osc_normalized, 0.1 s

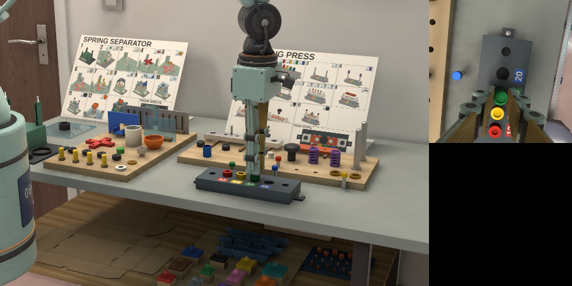R 670 24 75, 0 0 -100, -52 -85 0, 23. Base. Camera 387 -1380 579, 12 94 -30, 99 -13 0

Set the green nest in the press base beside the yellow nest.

[-0.001, 0.000, -0.026, 0.000, 0.000, 0.000, 0.84, 0.000, 0.000, 0.000]
